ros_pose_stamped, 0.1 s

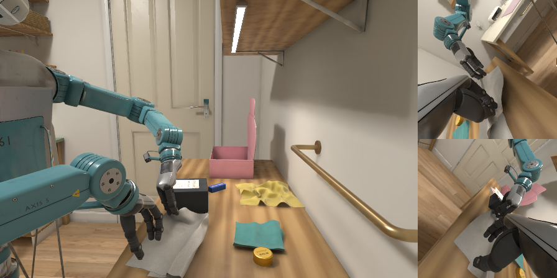R 468 -62 55, 18 1 -98, 17 98 4, 47, tips 15 16 125, 21 78 126, 4 78 126. L 492 92 53, 21 -5 -98, -3 100 -5, 0, tips 13 -39 124, 25 -44 124, 4 -50 125. Base. Camera 637 -543 378, -7 98 -19, 100 7 0
right_pose: {position: {x: 0.4680, y: -0.0621, z: 0.0545}, orientation: {x: 0.089, y: 0.992, z: 0.013, w: 0.088}}
right_gripper: {position: 0.0469}
right_thumb: {thumb_x: 0.0147, thumb_y: 0.0160, thumb_z: 0.1247}
right_index: {index_x: 0.0213, index_y: 0.0781, index_z: 0.1256}
right_middle: {middle_x: 0.0041, middle_y: 0.0775, middle_z: 0.1257}
left_pose: {position: {x: 0.4922, y: 0.0918, z: 0.0533}, orientation: {x: -0.016, y: 0.994, z: -0.025, w: 0.106}}
left_gripper: {position: 0.0000}
left_thumb: {thumb_x: 0.0130, thumb_y: -0.0392, thumb_z: 0.1242}
left_index: {index_x: 0.0247, index_y: -0.0443, index_z: 0.1237}
left_middle: {middle_x: 0.0042, middle_y: -0.0501, middle_z: 0.1255}
base: {forward: 0.0000, left: 0.0000, turn_left: 0.000}

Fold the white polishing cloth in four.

right_pose: {position: {x: 0.4634, y: -0.0576, z: 0.0515}, orientation: {x: 0.123, y: 0.989, z: 0.009, w: 0.079}}
right_gripper: {position: 0.0484}
right_thumb: {thumb_x: 0.0147, thumb_y: 0.0152, thumb_z: 0.1247}
right_index: {index_x: 0.0219, index_y: 0.0777, index_z: 0.1258}
right_middle: {middle_x: 0.0041, middle_y: 0.0787, middle_z: 0.1257}
left_pose: {position: {x: 0.4902, y: 0.0917, z: 0.0513}, orientation: {x: -0.020, y: 0.994, z: -0.025, w: 0.106}}
left_gripper: {position: 0.0006}
left_thumb: {thumb_x: 0.0169, thumb_y: -0.0580, thumb_z: 0.1168}
left_index: {index_x: 0.0195, index_y: -0.0356, index_z: 0.1198}
left_middle: {middle_x: 0.0044, middle_y: -0.0436, middle_z: 0.1216}
